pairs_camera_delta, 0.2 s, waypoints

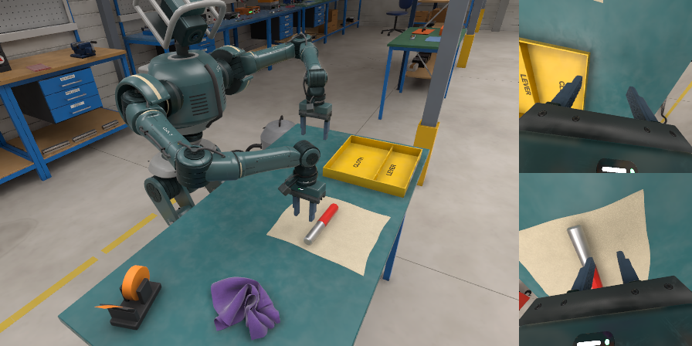R 136 125 985, 5 85 52, -81 -27 52, 41. L 207 -148 1219, 6 85 53, -83 -26 50, 80. Base. Camera 693, -5 -85 -53

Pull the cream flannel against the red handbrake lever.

R: position x=-58 y=+8 z=-8 rotation rx=-0.1 ry=-0.1 rz=+0.3 grip=-6 | L: position x=-19 y=+94 z=-43 rotation rx=-0.5 ry=-0.6 rz=-0.1 grip=-41 | base forward=+1 left=+0 turn_left=+0.0
